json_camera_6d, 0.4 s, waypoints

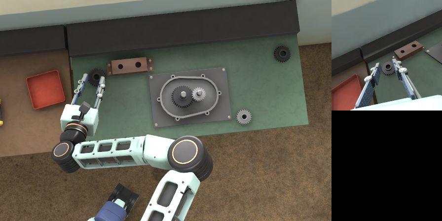R -224 -86 1381, 14 -75 64, 99 17 -2, 40. Camera 1427, -1 -8 -100
{"arm": {"position": [-0.224, -0.086, 1.381], "rotation": [0.094, -0.637, -0.765, 0.986, 0.167, -0.019], "gripper": 0.040}}

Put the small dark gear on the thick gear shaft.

{"arm": {"position": [-0.221, -0.097, 1.408], "rotation": [0.094, -0.637, -0.765, 0.986, 0.167, -0.019], "gripper": 0.040}}
